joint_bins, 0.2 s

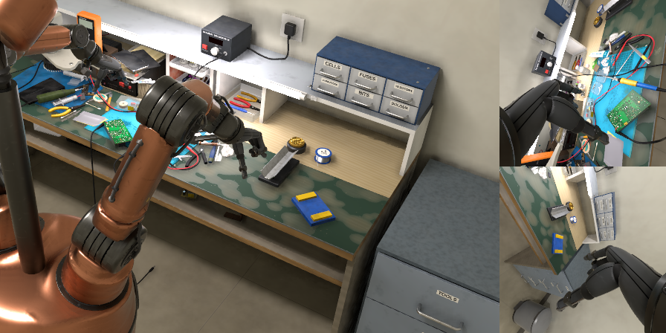R joints -2 4 2 128 -87 38 57, 437 -276 301, 0 -45 -89, 100 1 -1, 61, tips 13 -11 103, 13 89 104, 5 37 63, -9 34 55. L joints 36 53 37 62 -32 39 -43, 653 335 196, 7 11 -99, -85 53 0, 61, tips 13 11 103, 13 -89 104, 5 -37 63, -9 -34 55. Torso joints 105. Camera -687 -818 1246, 71 35 -61, 49 -87 7

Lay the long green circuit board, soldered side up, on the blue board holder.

127 130 128 130 117 135 133 193 128 128 128 128 128 128 128 128 128 128 128 128 127 138 132 109 129 138 113 193 128 128 128 128 128 128 128 128 128 128 128 128 128
